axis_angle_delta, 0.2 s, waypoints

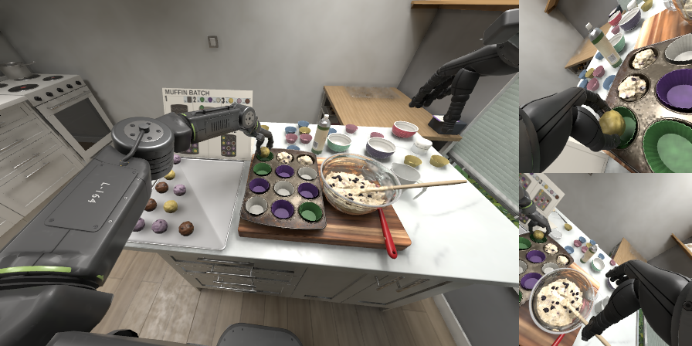R 477 -279 1292, 0 0 -100, 100 0 0, 81, tips 13 -10 103, 18 89 104, 3 90 105, -11 90 102, -24 88 86. L 703 49 1013, -1 0 -100, -79 61 1, 37, tips 12 -14 104, 20 -64 105, 5 -64 105, -8 -36 48, -18 -35 44. Base. Camera 136 7 1440, 71 8 -70, 11 -99 0

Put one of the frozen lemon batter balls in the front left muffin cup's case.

right position: 0.0 0.0 0.0
left position: 0.2 -0.4 -0.8; rotation: -0.57 -0.82 0.04 0.7; gripper: 2.4; thumb: 0.1 -0.6 -0.1; index: -0.1 0.3 -0.1; middle: 0.0 0.2 0.0; ring: 0.0 0.1 0.1; little: 0.0 0.0 0.0
base: 0.0 0.0 0.0
